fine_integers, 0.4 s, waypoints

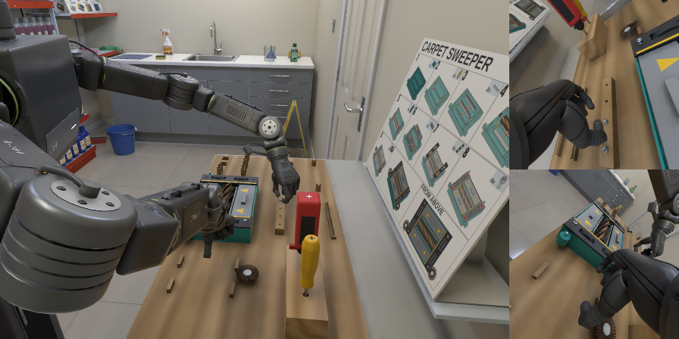R 410 -99 66, 0 0 -100, 33 94 0, 36, tips 12 6 94, 13 73 95, 5 37 62, -9 34 55, -18 33 50. L 613 83 58, 0 0 -100, -26 96 0, 11, tips 14 -22 90, 15 -56 91, 5 -36 62, -8 -34 55, -18 -33 50. Base. Camera 397 -694 548, 16 88 -44, 99 -17 1
41010,-9867,6593,-5211,-30975,14,3559,1208,642,9419,1287,7271,9526,506,3651,6185,-855,3400,5531,-1768,3309,4961,61277,8255,5760,-4181,31121,10,1121,1422,-2225,9041,1464,-5591,9140,520,-3621,6184,-826,-3362,5526,-1753,-3287,4958,0,0,0

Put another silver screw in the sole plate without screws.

41029,-9883,6585,-5212,-30974,5,3612,1218,681,9460,1289,7276,9522,508,3645,6113,-859,3399,5533,-1773,3305,4945,61336,8304,2728,-4073,31176,1,887,1422,-2425,9041,1464,-5441,9090,520,-3625,6198,-826,-3412,5571,-1753,-3287,5058,2,1,1
